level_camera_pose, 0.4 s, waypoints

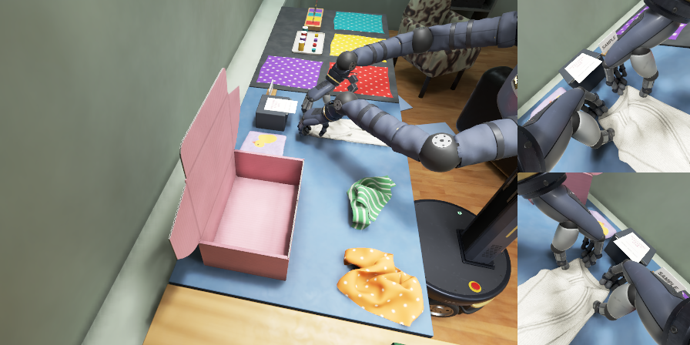R 219 767 999, 4 98 -17, -98 0 -21, 34, tips 15 23 125, 21 71 125, 4 71 125, -12 72 122, -28 74 109. L 202 769 916, 10 99 14, 83 0 -55, 33, tips 15 -22 124, 21 -71 125, 4 -71 125, -12 -72 121, -28 -74 109. Base. Camera 1588, 0 73 68, 100 1 0
R555692500504598483402500479034t500500500i500500500m500500500r500500500l500500500 L550692479510599514583500445033t500500500i500500500m500500500r500500500l500500500 B500500500

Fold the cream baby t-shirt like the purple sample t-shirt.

R555693500504598483402500479034l500499500 L550693479510599514583500445033t499500500
